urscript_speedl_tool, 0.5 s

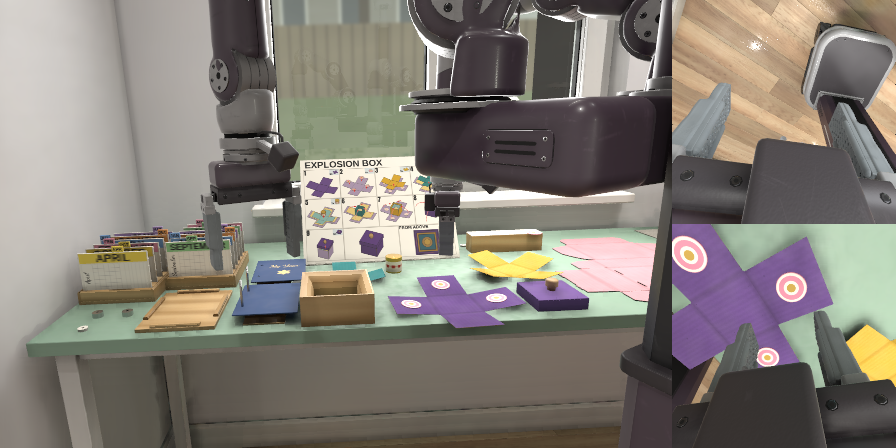R 228 272 918, 0 100 -1, 21 1 98, 54. L -112 169 565, 0 100 0, 89 0 45, 94. Base. Camera 375, -1 23 97, 100 3 0

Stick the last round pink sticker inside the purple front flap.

speedl(in_tool([-0.142, 0.194, -0.001, 0.00, 0.00, 0.00]), a=5) # right
rq_move(108) # right
speedl(in_tool([0.000, 0.000, 0.000, 0.00, 0.00, 0.00]), a=5) # left
rq_move(0) # left
set_base([0.000, 0.000, 0.000])
